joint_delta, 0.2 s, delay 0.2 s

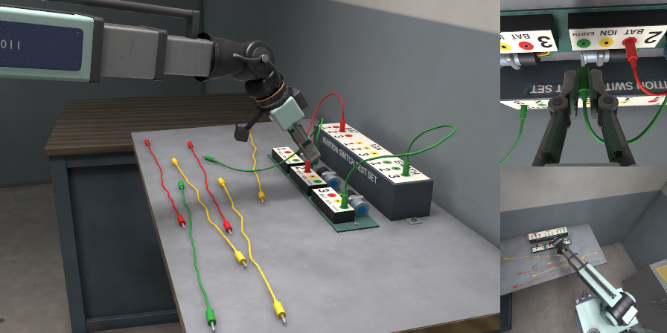R joints -21 80 89 76 -14 -49 27, 752 218 96, 55 1 -83, -1 100 1, 10. Torso joints 703. Base. Camera 343 -805 478, 25 90 -35, 96 -27 0

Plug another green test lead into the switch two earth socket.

R500483505505490520514490
